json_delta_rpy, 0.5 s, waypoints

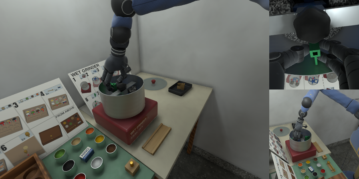R 778 -107 1008, 31 15 -94, -17 98 10, 13, tips 0 -19 176, 15 18 177, -15 16 178. Base. Camera 233 76 1303, 75 -42 -51, -53 -84 -9

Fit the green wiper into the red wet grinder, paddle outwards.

{"arm": {"position": {"x": -0.2, "y": 0.4, "z": -13.0}, "grip": 0.00, "thumb": {"thumb_x": 0.0, "thumb_y": 4.0, "thumb_z": -1.3}, "index": {"index_x": 0.0, "index_y": -4.0, "index_z": -1.2}, "middle": {"middle_x": 0.0, "middle_y": -3.1, "middle_z": -1.1}}}
